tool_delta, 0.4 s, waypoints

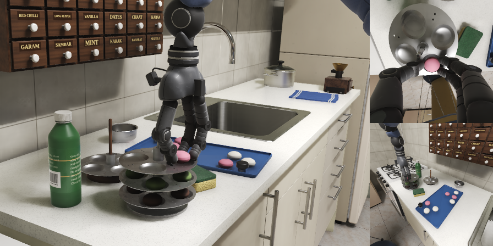R 1 275 821, 1 100 0, 61 -1 80, 30, tips 0 -28 176, 15 26 178, -15 25 178. Camera 1307, 1 25 97, 100 -4 0

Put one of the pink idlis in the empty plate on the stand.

R500500500500500500504t500497500i500503500m500503500
